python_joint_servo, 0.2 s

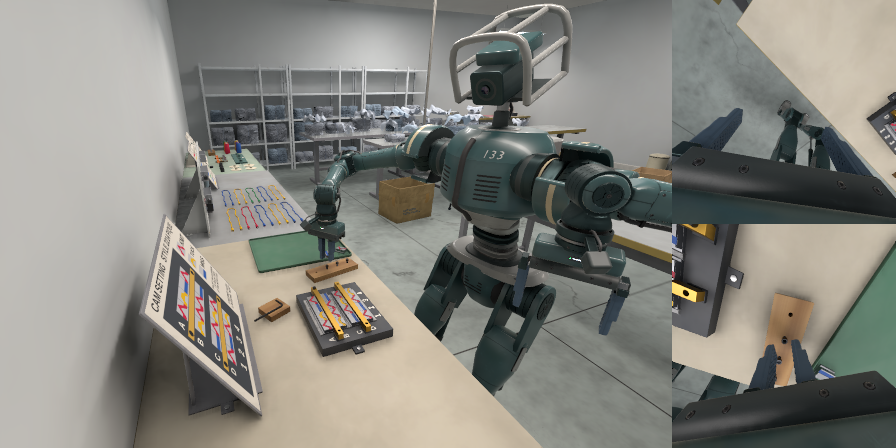R joints 59 66 -73 116 -106 85 21, 385 -290 67, 0 -1 -100, 48 -88 0, 22. L joints 136 90 -122 133 -80 100 -113, 297 349 232, 0 0 -100, 39 -92 0, 110. Torso joints 422. Base. Camera 839 556 574, -46 -80 -38, -86 50 0
right.servo_j([1.032, 1.145, -1.282, 2.032, -1.859, 1.488, 0.369])
right.gripper.move(0.022)
left.servo_j([2.374, 1.567, -2.123, 2.316, -1.399, 1.749, -1.973])
left.gripper.move(0.110)
torso.move(0.422)
base.move(0.000, 0.000, 0.000)

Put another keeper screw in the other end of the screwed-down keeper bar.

right.servo_j([1.016, 1.144, -1.290, 2.021, -1.869, 1.469, 0.340])
